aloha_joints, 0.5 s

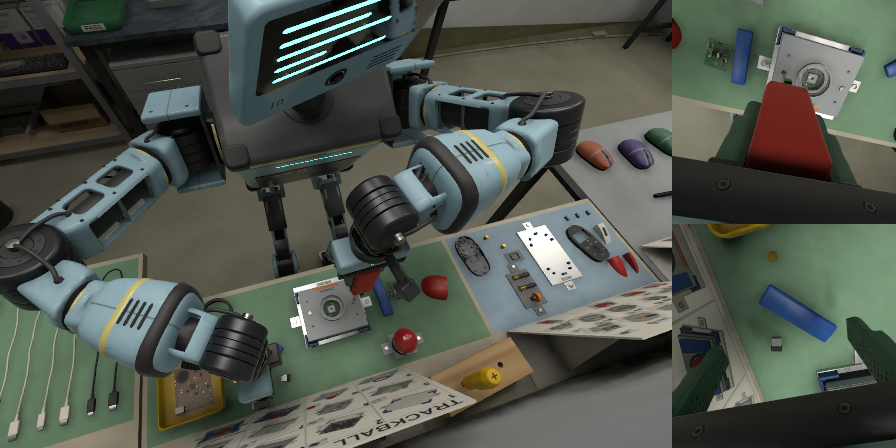R joints 138 41 -103 101 -80 84 -30, 527 -198 72, 0 1 -100, -100 1 0, 107. L joints 152 17 -96 99 119 -88 81, 444 17 192, -2 -2 -100, 2 -100 2, 42. Torso joints 308. Base. Camera 639 -105 727, -50 17 -85, 29 96 3
[2.653, 0.291, -1.681, 1.720, 2.072, -1.527, 1.410, 0.38, 2.415, 0.707, -1.804, 1.771, -1.389, 1.467, -0.528, 0.97, 0.308, 0.000, 0.000, 0.000]

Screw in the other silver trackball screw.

[2.670, 0.287, -1.688, 1.719, 2.081, -1.531, 1.520, 0.26, 2.416, 0.708, -1.804, 1.771, -1.389, 1.467, -0.528, 0.97, 0.308, 0.000, 0.000, 0.000]
